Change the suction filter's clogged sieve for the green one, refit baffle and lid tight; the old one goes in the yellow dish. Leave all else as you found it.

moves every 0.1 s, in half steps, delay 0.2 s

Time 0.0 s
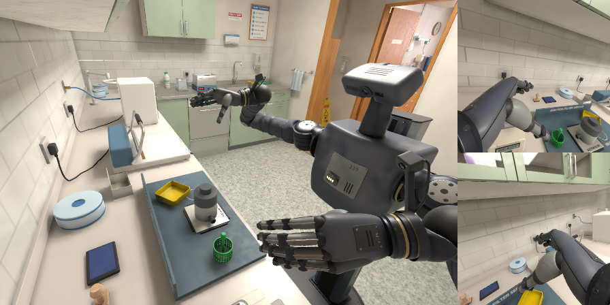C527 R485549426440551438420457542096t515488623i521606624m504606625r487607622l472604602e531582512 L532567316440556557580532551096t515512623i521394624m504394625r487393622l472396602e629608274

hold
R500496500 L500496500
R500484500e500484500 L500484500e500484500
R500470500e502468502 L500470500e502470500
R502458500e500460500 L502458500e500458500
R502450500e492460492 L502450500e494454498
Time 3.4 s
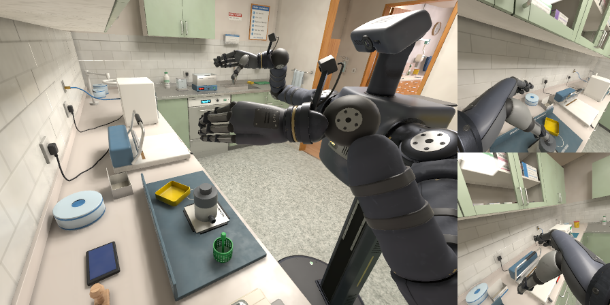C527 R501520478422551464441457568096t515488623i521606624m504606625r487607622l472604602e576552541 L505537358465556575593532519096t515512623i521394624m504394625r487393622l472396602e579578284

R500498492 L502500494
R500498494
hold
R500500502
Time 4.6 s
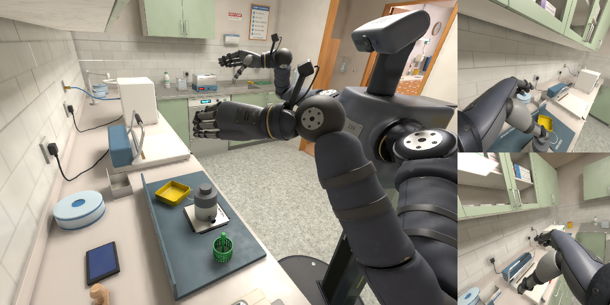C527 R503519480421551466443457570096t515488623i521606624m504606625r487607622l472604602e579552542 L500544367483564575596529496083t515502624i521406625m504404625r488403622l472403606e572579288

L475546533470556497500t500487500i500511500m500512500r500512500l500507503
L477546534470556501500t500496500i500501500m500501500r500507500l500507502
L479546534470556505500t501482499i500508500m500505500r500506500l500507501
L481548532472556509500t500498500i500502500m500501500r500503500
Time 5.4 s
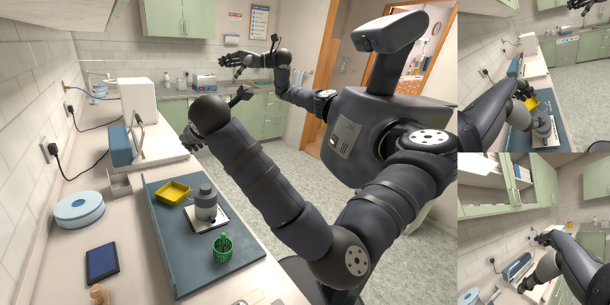C527 R503520480421551466443457570096t515488623i521606624m504606625r487607622l472604602e579552542 L493565379526589536558515420043t516479624i521423625m504418625r488418622l473416610e548572309

L491550526480556522500
L490552524482558524500
L492552520485558526500
L494554516489556528500
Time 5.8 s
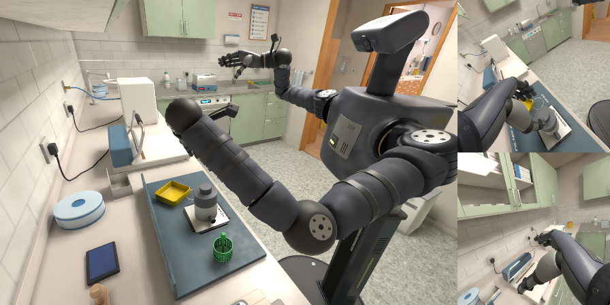C527 R503520480421551466443457570096t515488623i521606624m504606625r487607622l472604602e579552542 L490577384521597511516508402054t515488624i521419625m504418625r488418622l473416610e541569321

L496552512493554528500
L498550510496544522500
L500546506498532514500
L500530502500518508500
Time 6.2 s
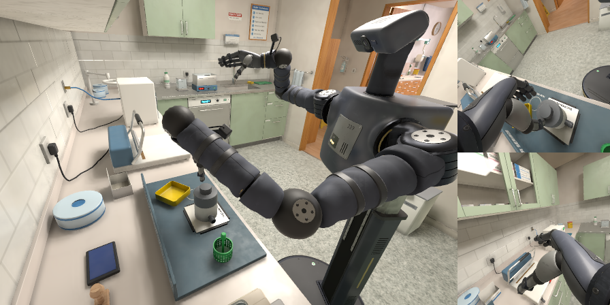C527 R503520480421551466443457570096t515488623i521606624m504606625r487607622l472604602e579552542 L488588387504600500476501403054t515488624i521419625m504418625r488418622l473416610e539571327

L500512500
hold
hold
hold
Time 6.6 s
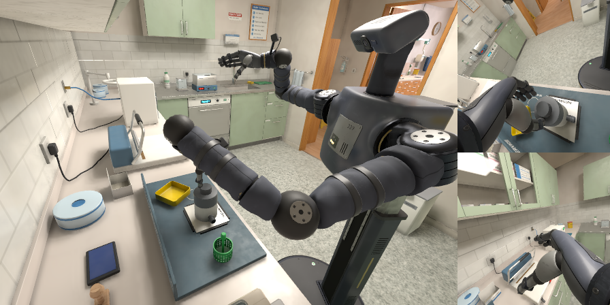C527 R503520480421551466443457570096t515488623i521606624m504606625r487607622l472604602e579552542 L488593387500600500468500405054t515488624i521419625m504418625r488418622l473416610e539572328

L500504500500508500500t501496500i500501500m500501500r500502500l500502500
L500510500500518500500t501490500i500505500m500502500
L500514500500528500500t500496500i500502500m500501500
L500518500500536500500t500501500m500501500e488480520
L500522498500540500500m500501500e486466516
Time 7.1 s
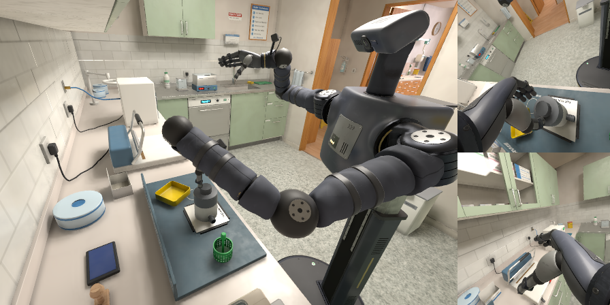C527 R503520480421551466443457570096t515488623i521606624m504606625r487607622l472604602e579552542 L488594387500600500460500408047t515482624i521421625m504420625r488420622l473418610e538572331

L500524498500540500500e486464518
L500522498500538500500e488470524
L500520498500534500500e491478526
L500518500500524500500e492484520
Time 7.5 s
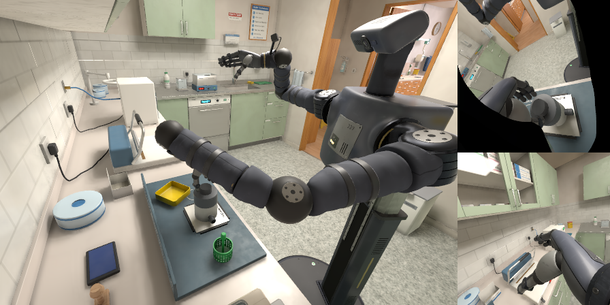C527 R503520480421551466443457570096t515488623i521606624m504606625r487607622l472604602e579552542 L488599387500600500434500425049t515485624i521421625m504421625r488420622l473418610e536565335

L500516500498514500500t500496500i500504500m500504500r500504500l500503500e498492512
L500510498t500495500i500505500m500505500r500505500e498494504
L500506498500502500500i500505500m500505500r500505500l500503500e500492498
Lt500496500i500505500m500505500r500505500l500503500
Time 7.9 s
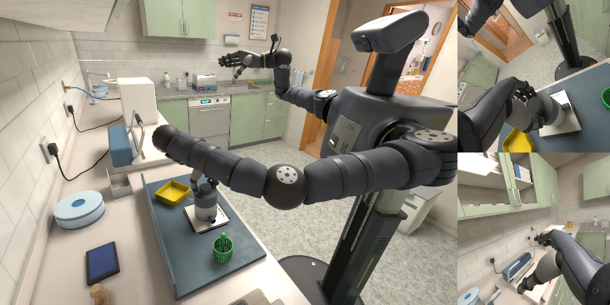C527 R503519480421551466443457570096t515488623i521606624m504606625r487607622l472604602e579552542 L488602387500600500423500436047t515484624i521423625m504422625r488422622l473420610e534562338

Lt500496500i500505500m500505500r500505500l500504500
L500508498t500496500m500505500r500505500
Lt500495500i500506500m500505500r500505500l500504500
Lm500505500r500505500l500504500
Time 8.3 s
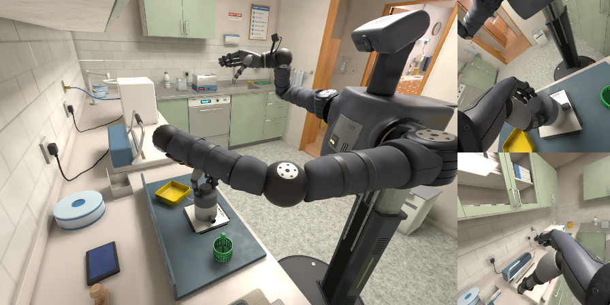C527 R503519480421551466443457570096t515488623i521606624m504606625r487607622l472604602e579552542 L488602387500600500423500437039t515482625i521426626m504428625r488429622l473424610e534561338

L498508498500496500500t500494500i500506500m500499500r500505500l500504500
L498504496500484500500t500499500i500507500m500499500r500505500l500504500
L498500496500468500500r500505500l500505500
L498500498500448500500t501491498i500506498m500504499r500501500l500505500
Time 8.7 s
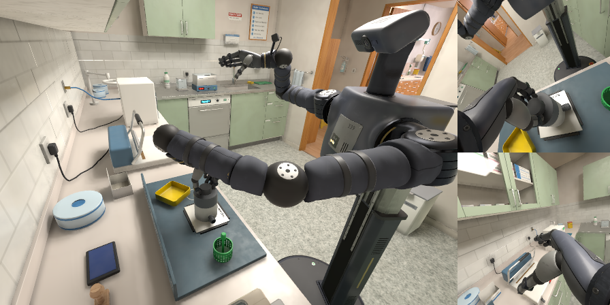C527 R503519481421551466443457570096t515488623i521606624m504606625r487607622l472604602e579552542 L489602387500600500424500435036t514479625i521428626m504429626r488434622l472428610e535562336

L498502498500430502500t503474493i499514496m500508498
L500500498500412502500t505461485i499521493m500512496
L500500500500398500500t508458482i498524492m500513495e544518407
L498500500500394500500t512459483m501515495r500501500l500501500
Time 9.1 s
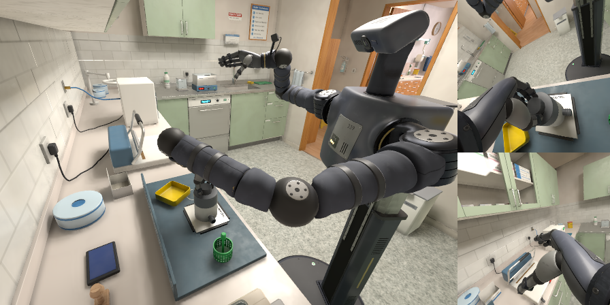C527 R503519480421551466443457570096t515488623i521606624m504606625r487607622l472604602e579552542 L489602386500600499466499406032t509476624i523430626m504429626r488436622l472434610e540567322

L500500502500396502500t514460483i497524492m501515495
L500500502500402502500t514460483
L502500502502406500500e521504470
L502500502500408500500
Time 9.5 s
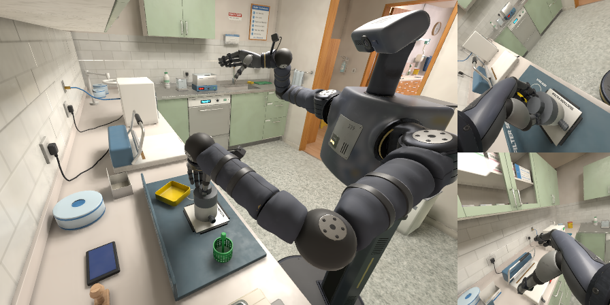C527 R503519480421551466443457570096t515488623i521606624m504606625r487607622l472604602e579552542 L488602386500600499534499406030t512475624i523430626m503430625r488437622l472434610e549568306

L502500504500408500500
L502500504500406500500i497527491
L500500504498400500500
L500500504498396500500
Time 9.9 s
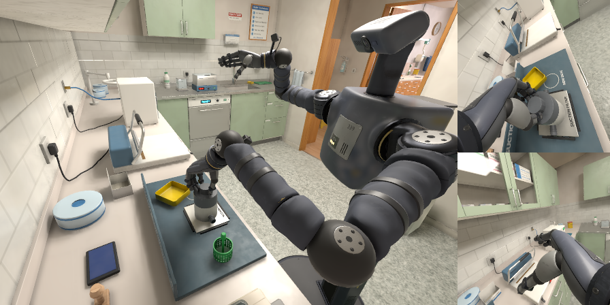C527 R503519480421551466443457570096t515488623i521606624m504606625r487607622l472604602e579552542 L489602386500600501591500458030t514475624i524429626m503431625r488437622l472435610e549569306

L498500504500394500500
L496500504500394500500
L496500504498394498500e458480591
L496500504498394498500e458440585
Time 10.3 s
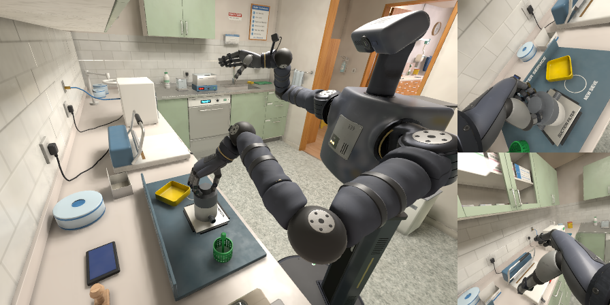C527 R503519480421551466443457570096t515488623i521606624m504606625r487607622l472604602e579552542 L489602386500600501597500526030t515476624i524430626m503431625r488437622l472435610e541571321

L496500502498394498500e462400577
L496500500498392498500e470386579
Re496502498 L494500498498392498500e482402584
L494500498498402500500t506474492i497516496m501508498e492430580
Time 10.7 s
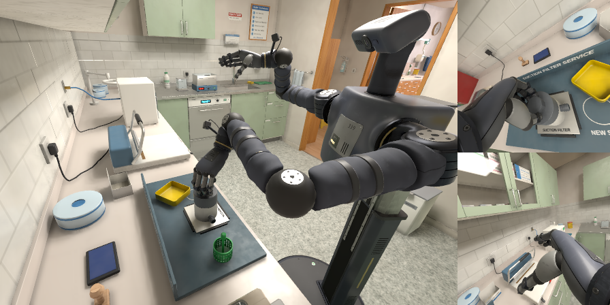C527 R504519480421551466443457570096t515488623i521606624m504606625r487607622l472604602e579552542 L489602387500600501549499587030t514476624i524430626m503431625r488437622l472435610e534552338

L494498496498422500500t501495499i499503499m500501499e499456560
L496498496500448500500t500501500i500499500m500499500r500499500l500499500e501482536
L496500496500476498500t501502500i501498500m500498500r500497500l500497500
L498498496500494498500t502503500i501496500m500497500r500495500l500495500
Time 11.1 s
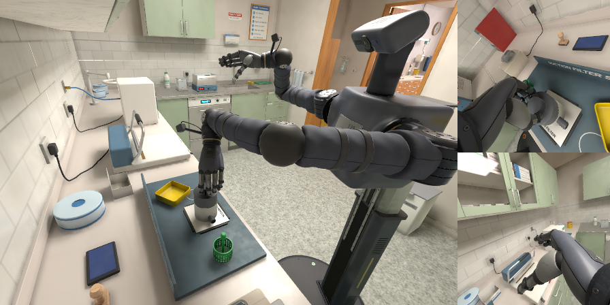C527 R503520481421551466443457570096t515488623i521606624m504606625r487607622l472604602e579552542 L488602387499600500483500599033t512478624i523429626m503429626r488437622l472434610e533542351

L500498498t502506500i500494500m500494500r500491500l500491500
Lt502509500i499493500m501491500r500489500l500487500
Lt502506500i498496500m501495500r500489500
Lt501502500i498498500
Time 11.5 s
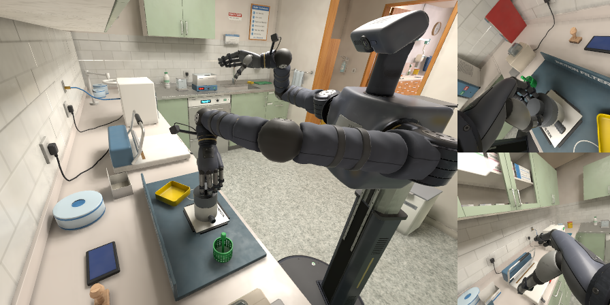C527 R503520480421551466443457570096t515488623i521606624m504606625r487607622l472604602e578552542 L488602386500600500480500598043t514482624i524424626m503425626r488430622l472428610e533542351

L502500502t500498500
Li499500499
L502500500
hold
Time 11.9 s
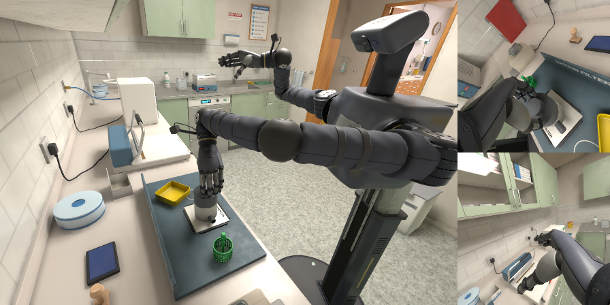C527 R503520480421551466443457570096t515488623i521606624m504606625r487607622l472604602e578552542 L488602387500600500480500598050t515486624i522421626m504421626r488421622l472419610e533542351

hold
L500500500500530500500e504474486
L500500500500564500500
L502498500500588500500
L502498500500600500500e513466436
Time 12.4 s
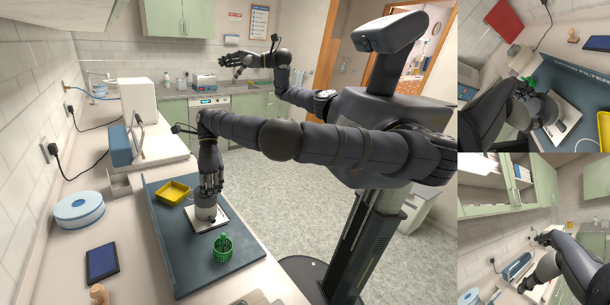C527 R503520481421551466443458570096t515488623i521606624m504606625r487607622l472604602e579552542 L488602387500600500504500600048t515485624i521421625m504421626r488421622l472419610e533538348

L502498498500606500500
L502498500500608500500e524472416
L502498500500608500500
L502498500500608498500e534490409
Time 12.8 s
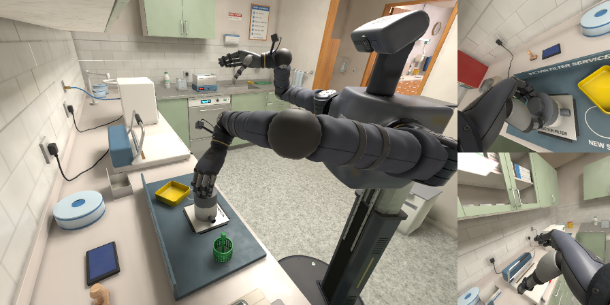C527 R503520480421551466443457570096t515488623i521606624m504606625r487607622l472604602e579552542 L488602387500600500567500574048t515485624i521421625m504421626r488421622l472419610e537532332

L502500500500610498500
L502500500502608500500e540508415
L502498498502596500500
L500498498500584500500
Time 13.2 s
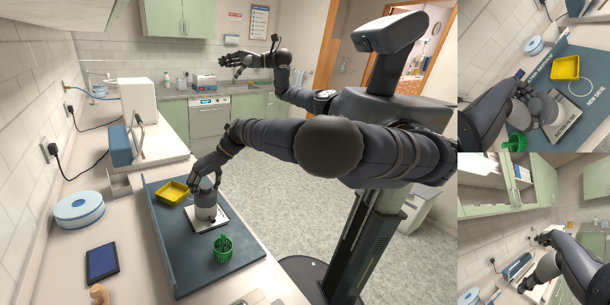C527 R503519480421551466443457570096t515488623i521606624m504606625r487607622l472604602e578552542 L489602387500600500599500490048t515485624i521421625m504421626r488421622l472419610e545531313

L498500498502578500500
L498500500502574500500
L498498498500568500500
L500498498500568500500
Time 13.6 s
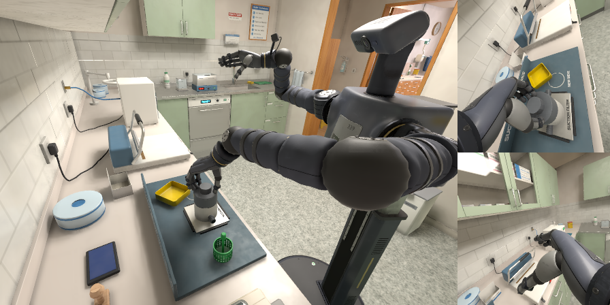C527 R503519480421551466443457570096t515488623i521606624m504606625r487607622l472604602e578552542 L489601387500600500580500440048t515485624i521421625m504421626r488421622l472419610e549535304

L500500500500574500500e490576500
Re504494502 L500500500500578500500e486598514
L500502498500582500500e475582535
L500502496500592500500
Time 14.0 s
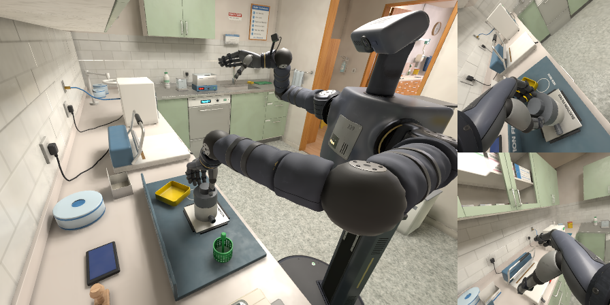C527 R503519480421551466443457570096t515488623i521606624m504606625r487607622l472604602e579552542 L489601387500600500537500407048t515485624i521421625m504421626r488421622l472419610e547550305

L500500498500602500500
L498498502500608500500
L498500502498602500500t500495500i500505501m500506500r500505500l500503500e456482607
L500500500498580500500
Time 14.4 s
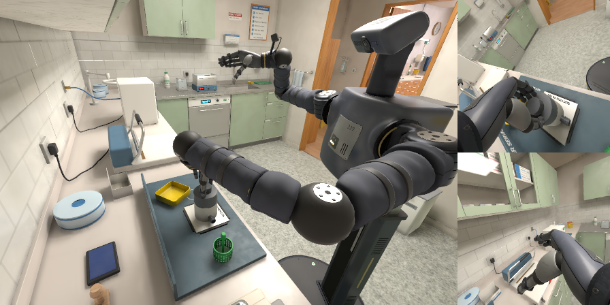C527 R503519480421551466443457570096t515488623i521606624m504606625r487607622l472604602e578552542 L489601386500600501467501406048t515485624i521421625m504421626r488421622l472419610e539557321

L500498498498554502500t500495500i500505500m500506500r500505500l500503500
L500498498498526502500t500496500i500506500m500506500r500505500l500504500
Lt500501500i500506500m500506500r500505500
Li500505500m500506500r500505500l500504500
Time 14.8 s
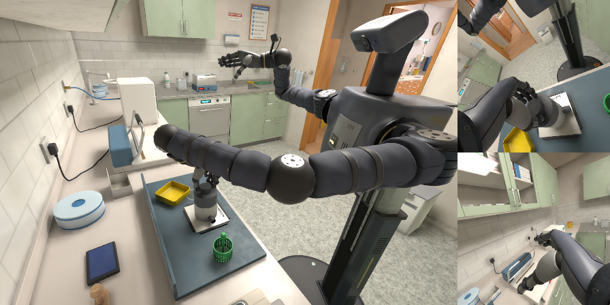C527 R503520481421551466443457570096t515488623i521606624m504606625r487607622l472604602e579552542 L489601386500600501423501436039t515481624i521426626m504428626r488426622l472422610e534554334

Li500506500m500501499r500505500l500504500
L500502498500490500500t501489498i499506498m500504498r500506500l500509500
L498502498500462500500t502476494i499512496m500507497r500505500
L498500498500434500500t503465489i499517494m500510496e521504428
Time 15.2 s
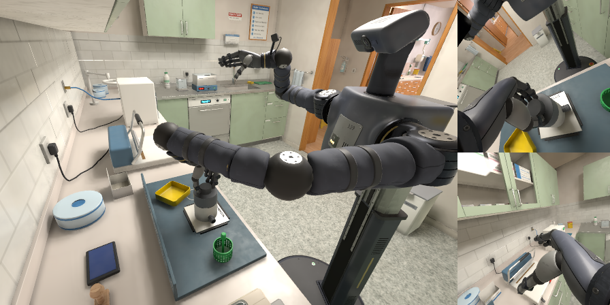C527 R503519481421551466443457570096t515488623i521606624m504606625r487607622l472604602e579552542 L489601387500600500423500436035t515482624i522432626m504430626r488432622l472427610e535554334

L500500498500410500500i499518494m500511496
L500500498500396502500i499519494m501512496r500501500l500502500e544498397
L500500500500392502500
L498500500500396500500t503470490i499520494m501513496e543462425
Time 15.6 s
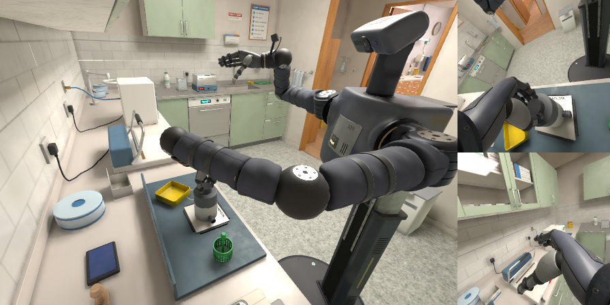C527 R503519480421551466443457570096t515488623i521606624m504606625r487607622l472604602e579552542 L489601387500600499478499403031t515477624i521431625m503430625r488437622l472434610e541555315

L498500498502408500500
L500500498502420502500
L500500498500426502500
L500500498500428500500e506450498
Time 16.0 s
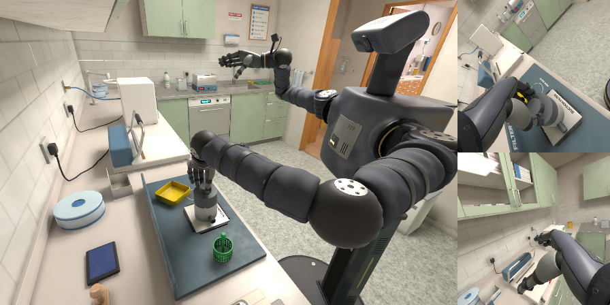C527 R503520481421551466443457570096t515488623i521606624m504606625r487607622l472604602e579552542 L489601387500600500546500411031t515476624i522431625m504430626r488437622l472436610e548547303

L500500496500428500500e500448508
L500500496500428500500
L500500496500420500500
L500500498498410500500e475480543
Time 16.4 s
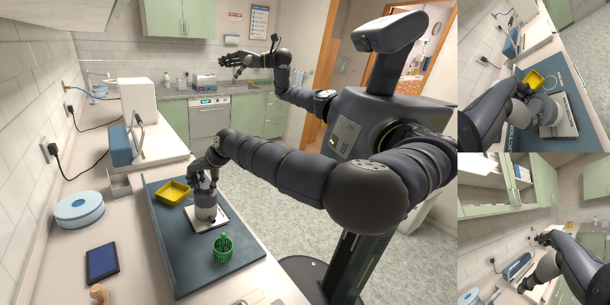C527 R503520481421551466443457570096t515488623i521606624m504606625r487607622l472604602e579552542 L489601387500600500581500442031t515476624i522431625m504430626r488437622l472436610e548538304

L500500496498402500500
L500500496498396500500e461492573
L500500496498390500500e460494587
L500500496498388500500
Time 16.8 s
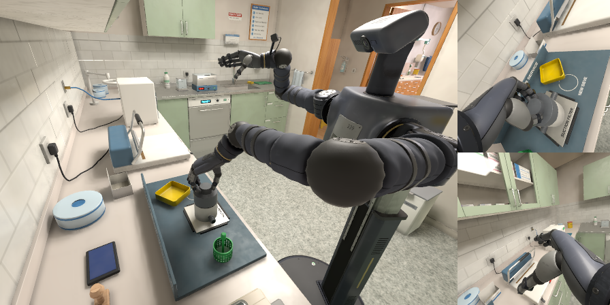C527 R503520481421551466443457570096t515488623i521606624m504606625r487607622l472604602e579552542 L488601387500600501600500506031t516476624i522431625m504430626r488437622l472436610e542535316

L502500496498390500500e468510593
L502500496500392500500
L504500496500392498500e482504588
L504500496500392498500t501471490i499519494e490480592
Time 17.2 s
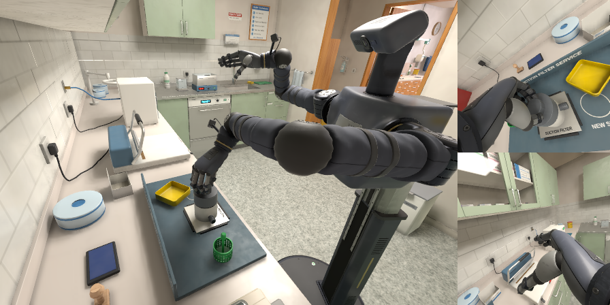C527 R503520481421551466443458570096t515488623i521606624m504606625r487607622l472604602e579552542 L488601387500600500562500579031t516477624i522431625m504430626r488437622l472436610e535538336

L504500498498406500500t500486497i499509498m500506499e498478578
L504498500498430500500t499500500i500499500m500499500
L504500500500460500500t499502500i500498500m500498500r500498500l500498500
L502500500502484500500t499503500i500497500m500497500r500496500l500496500
